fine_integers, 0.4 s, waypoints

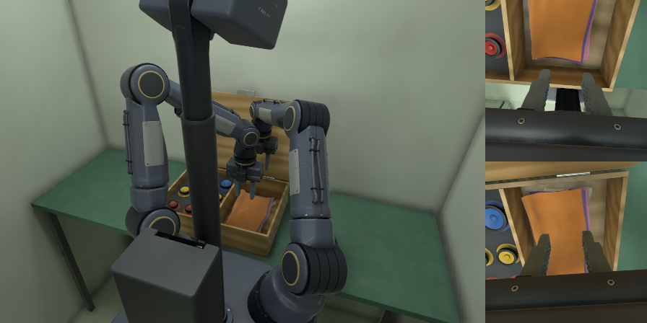R 533 59 197, 1 -1 -100, 1 -100 1, 38. L 356 58 197, 1 0 -100, 1 -100 0, 38. Base. Camera -418 -210 846, 79 28 -54, 34 -94 0
53346,5871,19655,31364,85,109,3814,35645,5791,19706,31394,114,93,3815,0,0,0

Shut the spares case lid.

53330,5814,19694,31362,87,80,7814,35183,10265,20139,31430,89,8,7815,3,2,0
